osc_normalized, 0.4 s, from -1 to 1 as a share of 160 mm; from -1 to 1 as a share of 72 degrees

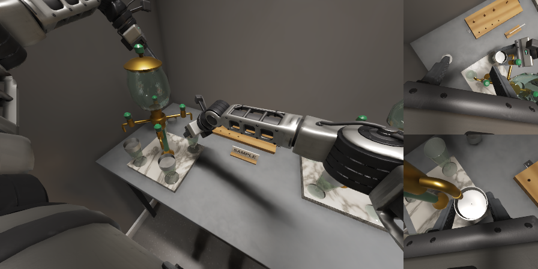R 486 250 132, 27 59 -76, 91 -42 0, 59. L 546 424 363, 35 -36 -87, -72 -69 0, 80. Base. Head 25 43. Camera 115 35 510, 66 31 -68, 42 -91 0

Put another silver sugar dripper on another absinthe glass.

[0.000, 0.000, -0.006, 0.000, 0.000, 0.000, -0.32, 0.000, 0.000, 0.000, 0.000, 0.000, 0.000, -0.45, 0.000, 0.000, 0.000, 0.000, 0.000]
